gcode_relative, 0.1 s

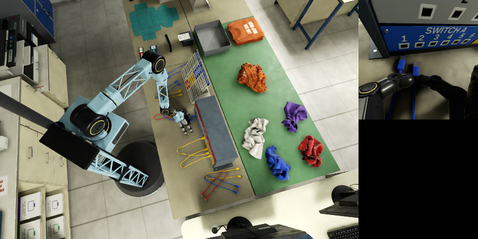R 539 -342 15, 24 -67 -70, -88 -46 15, 7, tips 0 -21 158, 30 121 160, 0 9 161, -30 125 157. Camera -26 -639 1659, 30 22 -93, 48 -88 -5

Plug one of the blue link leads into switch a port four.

G91 G1 X-2.6 Y5.5 Z12.2 A0.0 B0.0 C0.0 S0.0
M100 (thumb) 0.0 7.5 -3.7
M100 (index) 0.0 -3.0 2.0
M100 (middle) 0.0 -10.8 -6.6
M100 (ring) 0.0 -3.0 2.0
